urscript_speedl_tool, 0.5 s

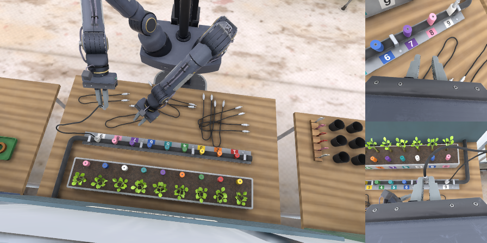R -265 774 353, -3 78 -62, -100 0 4, 10. L -172 1031 382, -53 80 -28, -70 -23 68, 24. Base. Camera 1957, 4 94 35, 100 -5 0

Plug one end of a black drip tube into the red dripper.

speedl(in_tool([0.048, -0.048, 0.182, -0.03, 0.05, 0.04]), a=5) # right
rq_move(255) # right
speedl(in_tool([-0.181, -0.152, -0.162, -0.10, -0.75, -0.53]), a=5) # left
rq_move(200) # left
set_base([0.000, 0.000, 0.000])
